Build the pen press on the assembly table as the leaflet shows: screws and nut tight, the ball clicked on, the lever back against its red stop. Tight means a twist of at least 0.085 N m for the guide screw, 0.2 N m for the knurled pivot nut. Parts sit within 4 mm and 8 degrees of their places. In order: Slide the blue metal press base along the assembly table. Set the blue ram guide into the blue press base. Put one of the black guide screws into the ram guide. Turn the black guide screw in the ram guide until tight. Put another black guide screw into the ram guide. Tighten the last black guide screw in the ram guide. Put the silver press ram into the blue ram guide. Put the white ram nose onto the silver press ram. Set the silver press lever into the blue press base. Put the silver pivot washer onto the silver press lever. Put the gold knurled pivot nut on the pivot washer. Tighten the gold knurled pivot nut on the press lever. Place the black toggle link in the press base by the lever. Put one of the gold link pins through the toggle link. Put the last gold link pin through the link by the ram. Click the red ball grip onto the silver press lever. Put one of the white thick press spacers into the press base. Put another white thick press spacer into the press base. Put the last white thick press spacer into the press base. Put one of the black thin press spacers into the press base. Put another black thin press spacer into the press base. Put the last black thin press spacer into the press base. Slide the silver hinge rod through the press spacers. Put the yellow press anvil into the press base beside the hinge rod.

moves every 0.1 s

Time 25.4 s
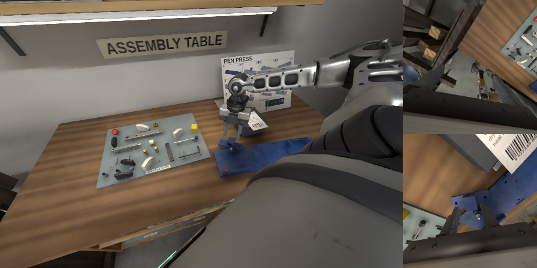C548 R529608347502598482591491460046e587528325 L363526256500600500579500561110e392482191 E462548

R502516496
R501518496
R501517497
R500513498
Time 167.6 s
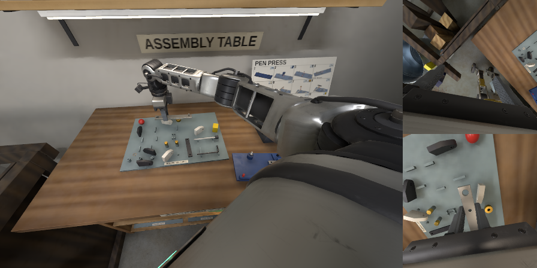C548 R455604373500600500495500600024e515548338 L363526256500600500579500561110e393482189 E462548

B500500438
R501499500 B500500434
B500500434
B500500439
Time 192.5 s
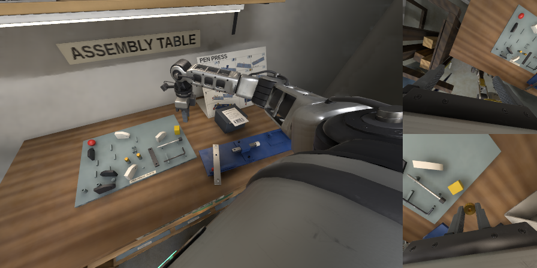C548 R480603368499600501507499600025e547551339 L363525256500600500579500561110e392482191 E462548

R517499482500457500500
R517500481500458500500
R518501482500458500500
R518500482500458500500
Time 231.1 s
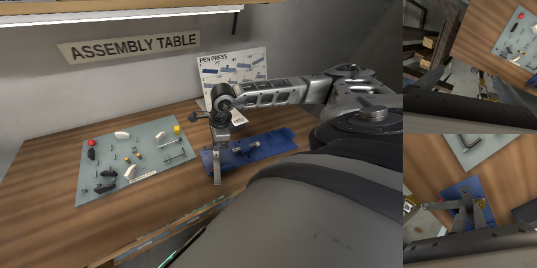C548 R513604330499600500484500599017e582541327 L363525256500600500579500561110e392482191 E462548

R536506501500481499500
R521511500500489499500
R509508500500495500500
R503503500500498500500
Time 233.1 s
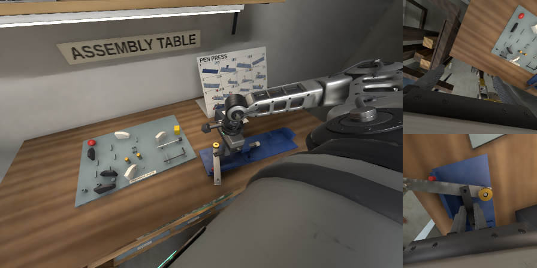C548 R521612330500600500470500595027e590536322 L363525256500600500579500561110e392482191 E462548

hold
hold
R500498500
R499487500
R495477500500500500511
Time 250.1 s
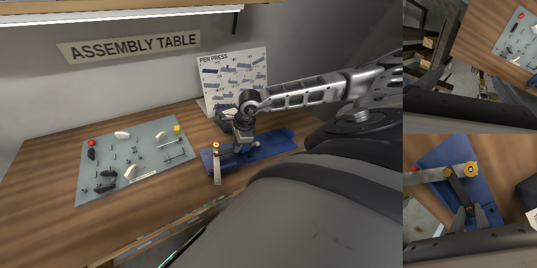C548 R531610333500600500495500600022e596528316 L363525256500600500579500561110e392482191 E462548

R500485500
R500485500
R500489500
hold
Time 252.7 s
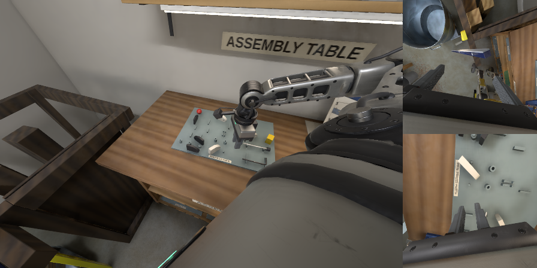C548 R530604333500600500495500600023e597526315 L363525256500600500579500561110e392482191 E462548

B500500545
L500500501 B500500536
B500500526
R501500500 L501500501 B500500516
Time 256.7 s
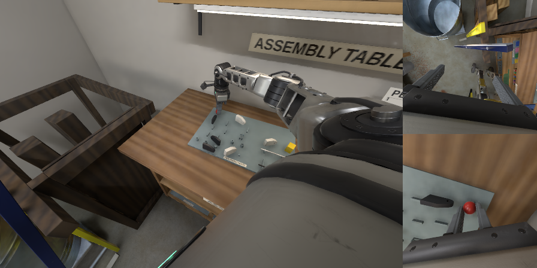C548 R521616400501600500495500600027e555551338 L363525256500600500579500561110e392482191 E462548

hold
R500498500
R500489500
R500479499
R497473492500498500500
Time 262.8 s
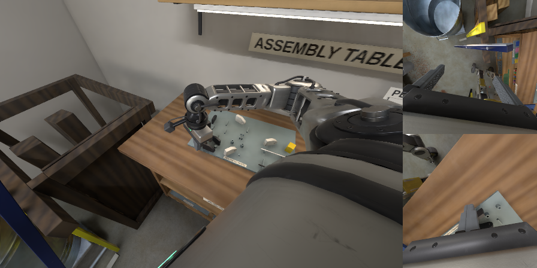C548 R493603328500600500446500584000e565551334 L363525256500600500579500561110e392482191 E462548

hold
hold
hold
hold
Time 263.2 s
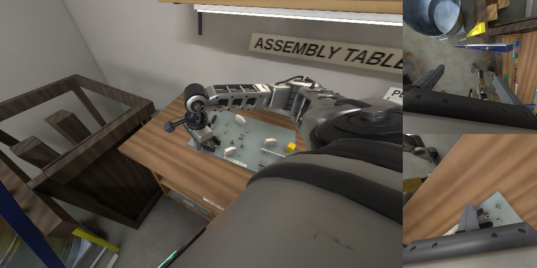C548 R493603328500600500446500584000e565551334 L363525256500600500579500561110e392482191 E462548

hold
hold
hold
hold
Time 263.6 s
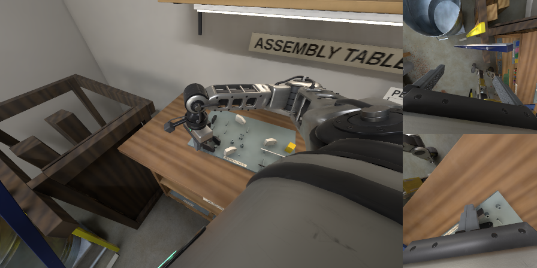C548 R493603328500600500446500584000e565551334 L363525256500600500579500561110e392482191 E462548

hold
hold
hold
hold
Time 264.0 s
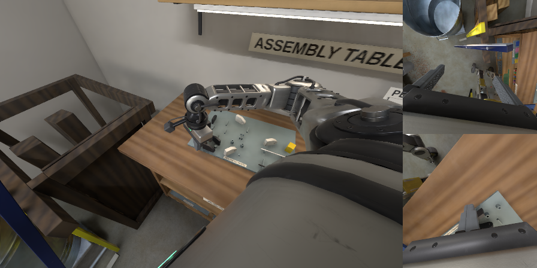C548 R493603328500600500446500584000e565551334 L363525256500600500579500561110e392482191 E462548

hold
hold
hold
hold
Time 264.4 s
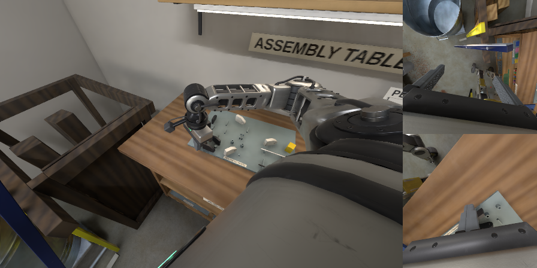C548 R493603328500600500446500584000e565551334 L363525256500600500579500561110e392482191 E462548

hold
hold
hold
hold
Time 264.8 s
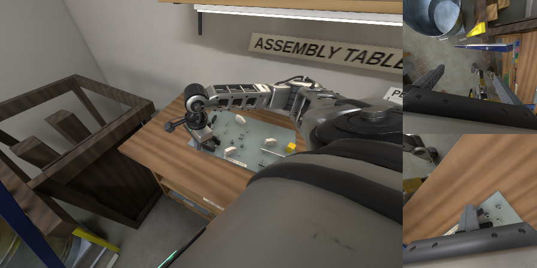C548 R493603328500600500446500584000e565551334 L363525256500600500579500561110e392482191 E462548

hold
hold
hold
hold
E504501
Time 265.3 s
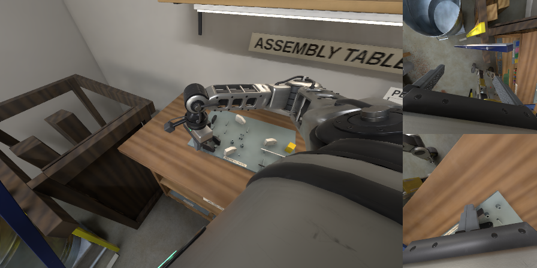C548 R493603328500600500446500584000e565551334 L363525256500600500579500561110e392482191 E462548

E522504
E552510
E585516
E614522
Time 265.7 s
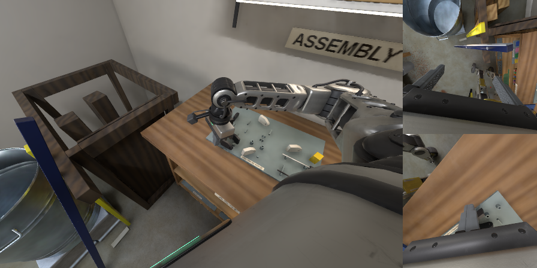C551 R516603327500600500468500595000e587551315 L373524288500600500592500540110e385481218 E476551

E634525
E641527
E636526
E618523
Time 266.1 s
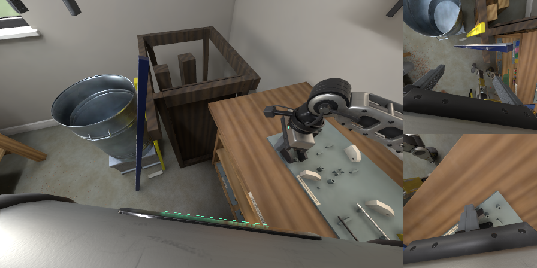C557 R565601300500600500528500596000e617549250 L426522350500600500598500481110e396480285 E510557

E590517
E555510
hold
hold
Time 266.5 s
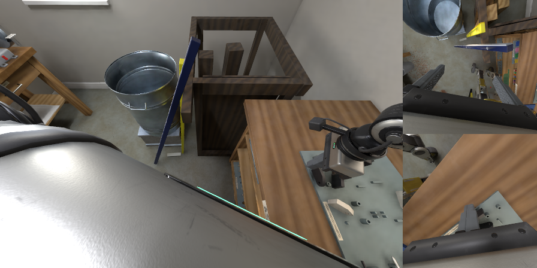C560 R579600282500600500551500586000e617548221 L456522364500600500590500457110e411479309 E525560

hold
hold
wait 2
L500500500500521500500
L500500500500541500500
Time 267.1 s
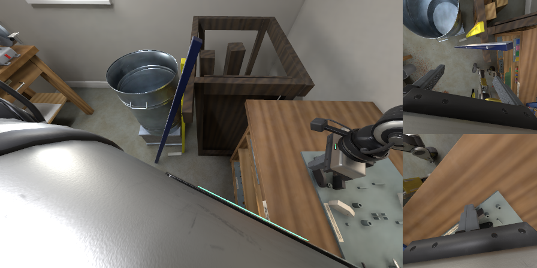C560 R579600281500600500551500586000e617548220 L457522364500600500584500445110e411479310 E525560

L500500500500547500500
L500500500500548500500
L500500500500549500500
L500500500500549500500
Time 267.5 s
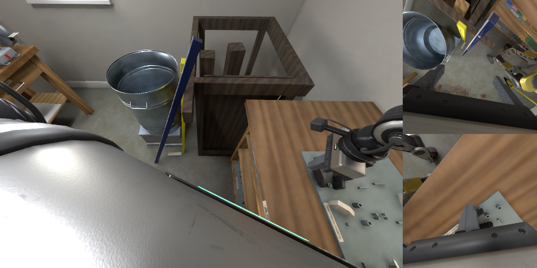C560 R579600281500600500551500586000e617548220 L457522364500600500525500403110e410483312 E525560

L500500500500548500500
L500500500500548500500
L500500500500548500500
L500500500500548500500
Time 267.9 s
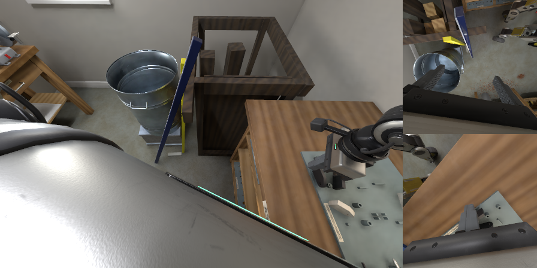C560 R579600281500600500551500586000e617548220 L457522364500600500454500411110e409485313 E525560

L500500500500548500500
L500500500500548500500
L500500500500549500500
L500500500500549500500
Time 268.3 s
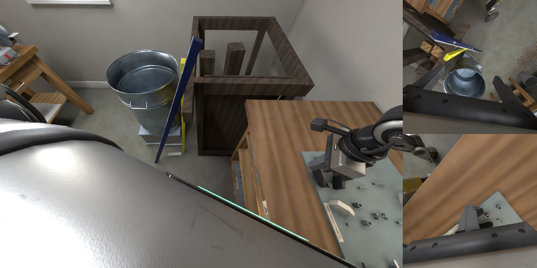C560 R579600281500600500551500586000e617548220 L457522364500600500406500466110e409487315 E525560

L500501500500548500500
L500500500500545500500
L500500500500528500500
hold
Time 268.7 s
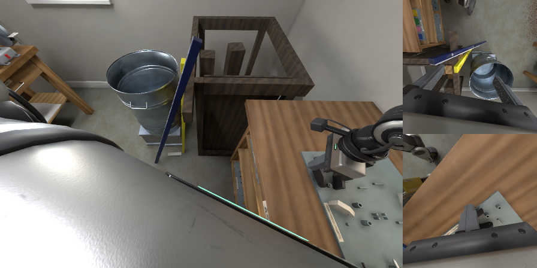C560 R579600281500600500551500586000e617548220 L457522364500600500404500526110e409489315 E525560

hold
hold
R500493500500500500540 L500483499505500499500
R500485500500500500540 L500464497510500499500e497491491
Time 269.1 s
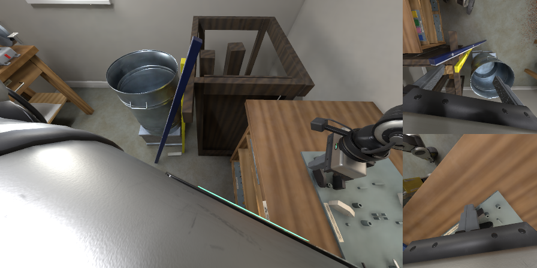C560 R579599281500600500551500586010e617548220 L457519364500600503404500527110e408488314 E525560

R500477499500500500540 L500448492515500499500e497482484
R500474499 L499440488517500499500e498476478
R500474500 L498438484518500498500
R500476501 L498440481518500498500
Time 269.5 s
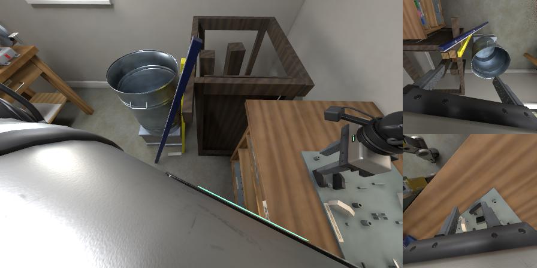C560 R579588281500600500551500586050e618544222 L456494359503596527404495527110e407479306 E525560

R499480501 L498444478517500499500e498479474
R500484500 L498451478515500499500e499481473
R500491499 L499471485509500499500
hold
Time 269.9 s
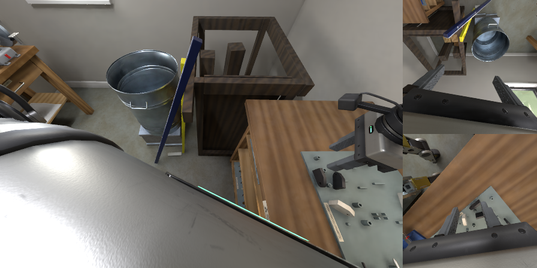C560 R579581281500600500551500586050e619542223 L455473351505588547404492525110e406472297 E525560

hold
R500501501
hold
hold
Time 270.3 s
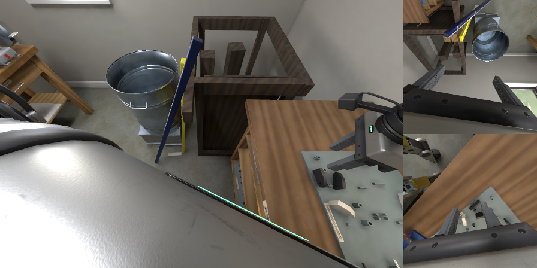C560 R579581281500600500551500586050e619542223 L455474351505588547404492525110e406472296 E525560

B497500496
B488500485
B476501470
R500499497 L500498497 B465501456
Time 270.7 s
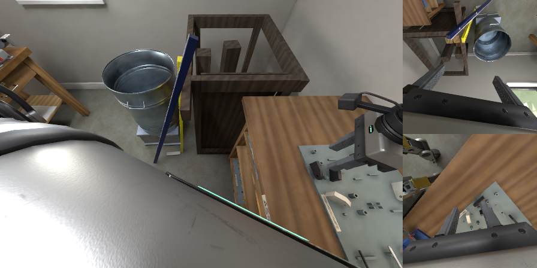C560 R579581281500600499551500586050e618542219 L455474351505588547404492525110e406472295 E525560

L500498497 B456502444
L501499499 B449503436
R500500499 B446504432
B446503432
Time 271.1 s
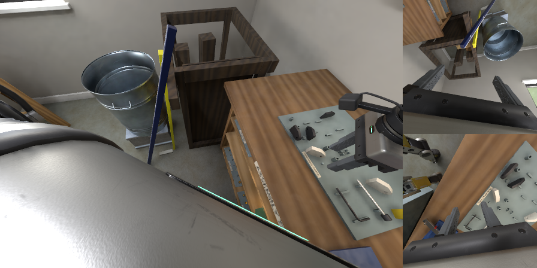C560 R579581281500600500551500586050e619542223 L456473351505588547404492525110e406472296 E525560

B450503436
B456503443
B465502454
B476501468
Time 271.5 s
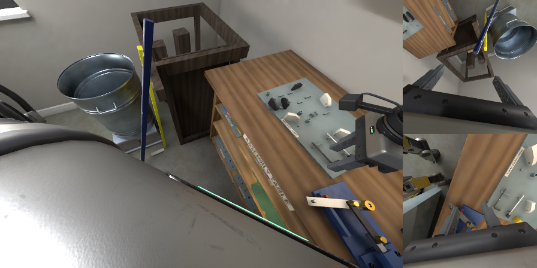C560 R580581281500600500551500586050e619542223 L456473351505588547404492525110e407472297 E525560

R500500502 L500501502 B488500484
B498500491
L499501502 B501500484
L500501501 B501500467
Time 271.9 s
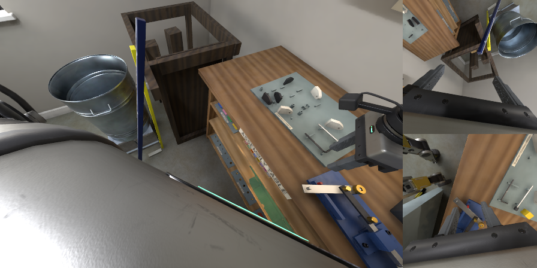C560 R579581281500600500551500586050e619542223 L455474351505588547404492525110e406472296 E525560

B500500451
L502499499 B500500440
B499500435
R500500499 B499500436
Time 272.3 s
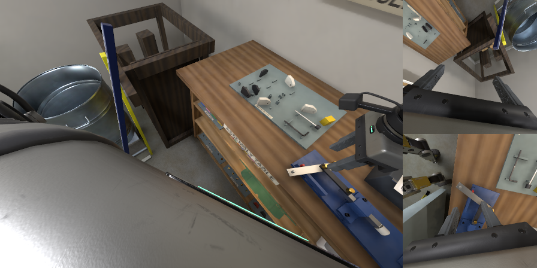C560 R579581281500600500551500586050e619542223 L456474351505588547404492525110e406472296 E525560

R500500499 B500500442
B500500452
B500500465
B500500482
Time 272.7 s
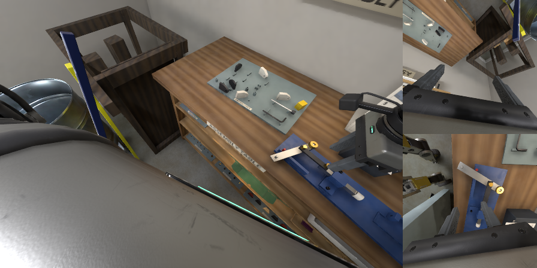C560 R579581281500600500551500586050e619542223 L456474351505588547404492525110e406472296 E525560

R499500500 L499500499 B505500490
R499500501 L498500500 B516499481
L501501502 B531499463
R503502502 B543498448
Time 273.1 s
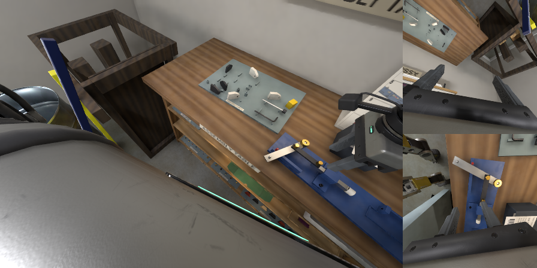C560 R580581281500600500551500586050e620542223 L455473351505588547404492525110e409472301 E525560

B549497441
L501500501 B548497443
B540498451
B527499466
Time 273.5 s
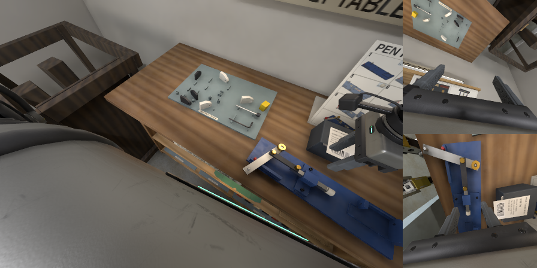C560 R579582281500600500551500586050e618542222 L456474351505588547404492525110e406472296 E525560

B512500485
R498498498 L496499496
hold
hold
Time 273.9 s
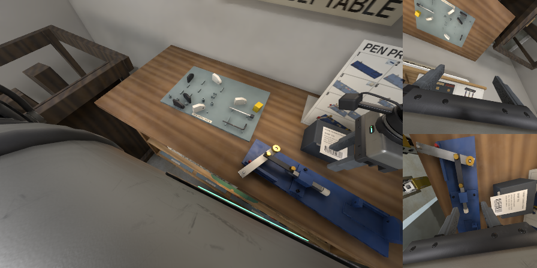C560 R580581281500600500551500586050e619542223 L455474351505588547404492525110e406472296 E525560

hold
L501500501
hold
hold
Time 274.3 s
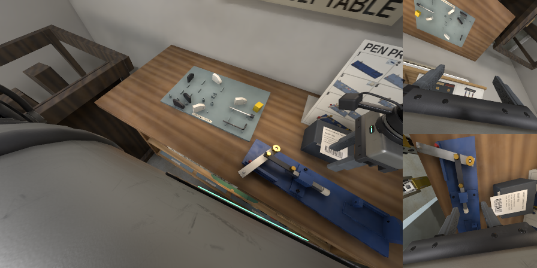C560 R579581281500600500551500586050e619542223 L455474351505588547404492525110e406472296 E525560

hold
E499500
E486500
E460500
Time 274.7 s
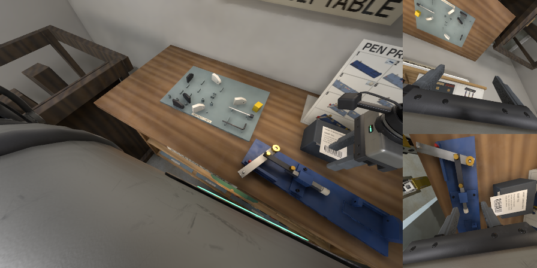C560 R579581282500600500550500587050e619542225 L454474350504588547403492524110e405472295 E524560

E426500
E395500
E372500
E362500
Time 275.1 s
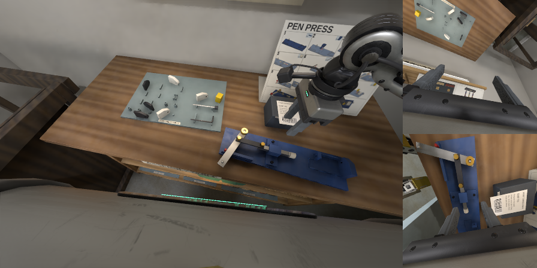C560 R554581311500600500513500599050e614542273 L413474325486588545402492485110e390472256 E502560

E365500
E381500
E408500
E444500
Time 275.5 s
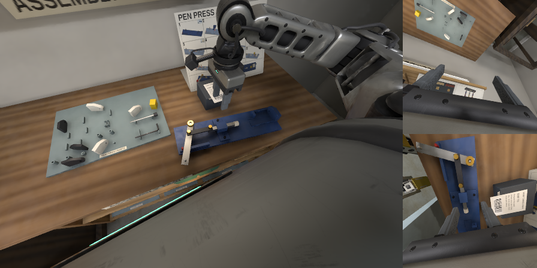C560 R507581331500600500460500591050e577542329 L378474270465588531424492436110e395472198 E470560

hold
hold
hold
hold
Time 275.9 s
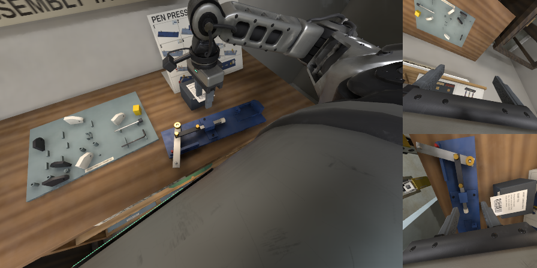C560 R498581331500600500451500587050e568542336 L376474259462588528430492429110e399472189 E465560

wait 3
R501501500499501500500
R505502501498505500500
R510505502497510501500
R515507503495515501500
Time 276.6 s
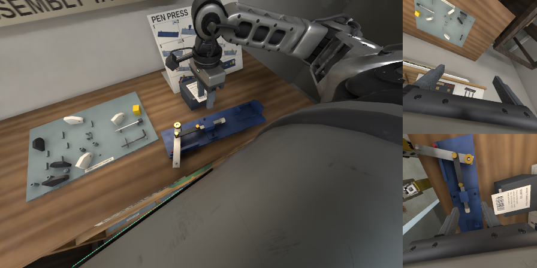C560 R500582332500600498456502590050e571542335 L376474259462588528430492429110e399472189 E465560

R520509505493519501500e525499487
R526509506492524500500e530498483
R531509508492529500500e532491480
R534507509493532499500e534484478
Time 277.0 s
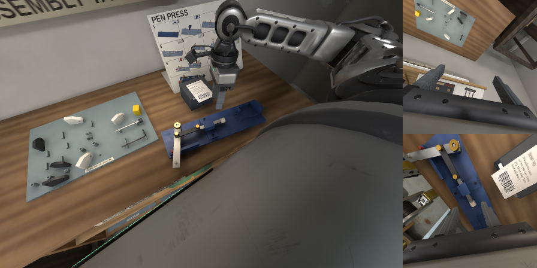C560 R511586334496599486493513599050e584540327 L376474259462588528430492429110e399472189 E465560

R537505510494534498500e533478476
R540501512496535497500e531471474
R541497514497535496500
R539493515499534495500
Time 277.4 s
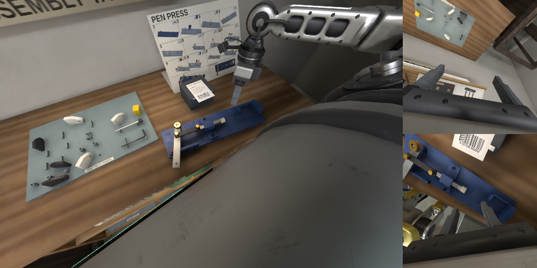C560 R529587339491598483545519587050e598527316 L376474259462588528430492429110e398472189 E465560

R536489517501532494500e514459479
R532486517503530494500e506455483
R527483517504527494500e500455486
R521482516505523494500e496459489
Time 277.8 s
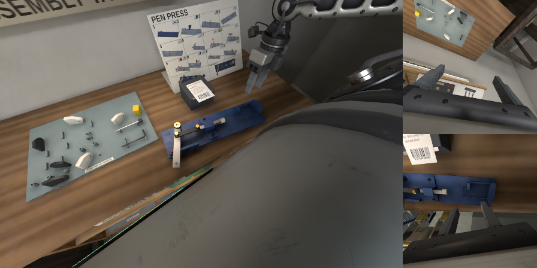C560 R543581347493599490581511558050e601508308 L376474259462588528430492429110e399472189 E465560

R516483515505519495500e492464492
R511485513504515496500e491469494
R507487511504512497500e490475496
R504490508504508497500e491481498
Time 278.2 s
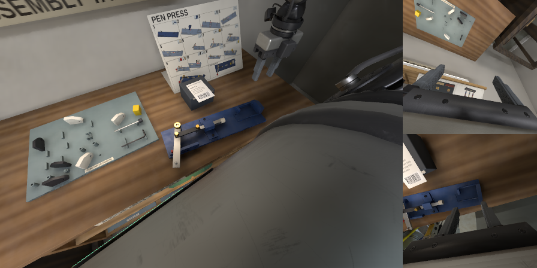C560 R549574352498600498593502536050e597494306 L376474259462588528430492429110e399472189 E465560

R502494505502505498500e494489499
Re497495500
hold
hold
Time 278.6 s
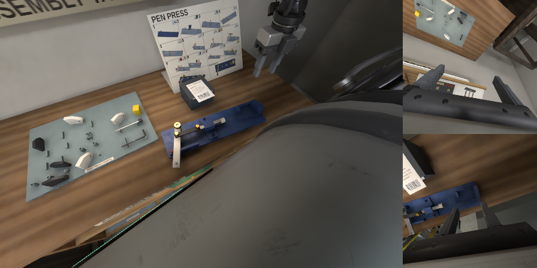C560 R549573354500600500595500532050e595491305 L376474259462588528430492429110e399472189 E465560

R500500500
hold
R500501500
R503505497497502501500
R507511493493505502500e499497500
R512517489490509503500e496494501
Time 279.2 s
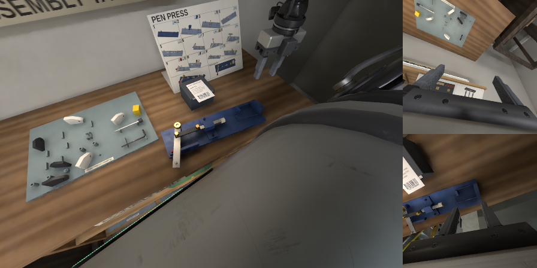C560 R551575352498600495596503529050e595491306 L376474259462588528430492429110e399472189 E465560

R517521486488513504500e495493501
R523523485487517505500e494493502
R529523486487522505500e492492503
R535522489490525504500e491492504
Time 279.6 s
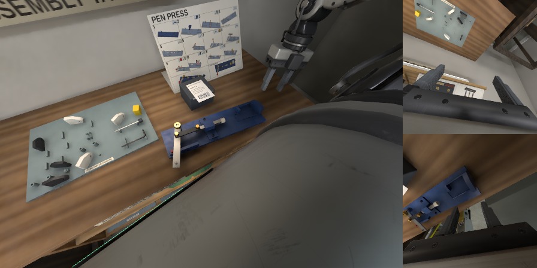C560 R560585346487597477599513501050e592488307 L376474259462588528430492429110e399472189 E465560

R543520494494527501500e490491504
R552516498498529498500e490491505
R559511501501529495500e489491505
R564505503505527491500e489492505
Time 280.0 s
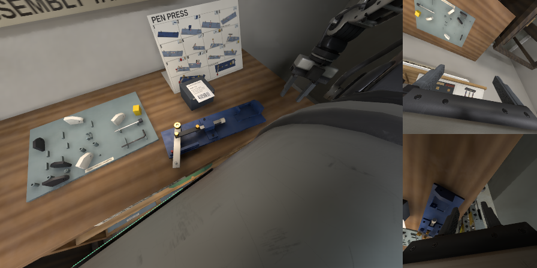C560 R583592344479596481590511459050e588484309 L376474259462588528430492429110e398472189 E465560

R566500504507524489500e489492504
R564494503507520488500e490494505
R557490502507516488500e491494504
R546489501506512489500e492495503
